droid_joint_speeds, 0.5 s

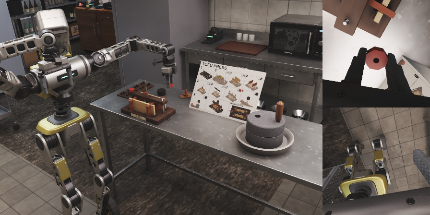R joints 150 43 -108 112 -42 98 -115, 302 -158 1260, 0 0 -100, 0 -100 0, 110. L joints 33 97 -32 99 -84 91 24, 339 511 1045, 0 0 -100, -31 95 0, 31. Torso joints 464. Base. Camera 1494 -764 1760, -62 64 -45, 74 67 -6

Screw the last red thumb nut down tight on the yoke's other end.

[0.01, 0.01, 0.00, 0.01, 0.00, 0.00, 0.01, 0.00, 0.00, 0.02, -0.01, 0.01, 0.01, -0.02, 0.00, 0.82, 0.000, -0.027, 0.000, -0.009]
